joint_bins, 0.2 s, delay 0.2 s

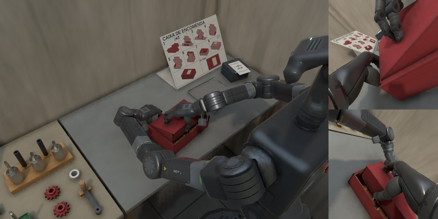R joints 59 22 -77 112 25 -71 54, 438 57 948, 16 10 -98, 82 54 19, 79, tips 17 2 125, 24 97 125, 6 95 125, -10 42 60, -21 41 55. L joints 52 11 -28 41 87 -78 -83, 569 69 868, -1 -38 -93, -10 92 -37, 18, tips 15 -30 124, 24 -63 125, 6 -63 126, -10 -41 66, -21 -39 60. Torso joints 351. Base. Camera -142 593 1838, 55 -44 -71, -63 -78 0

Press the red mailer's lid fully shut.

128 128 128 128 128 128 128 216 128 125 129 128 130 129 128 130 129 128 128 128 128 128 128 128 128 128 128 128 128 128 50 128 128 128 128 128 128 128 128 128 128 128 128 128 128 128 128 128 128 128
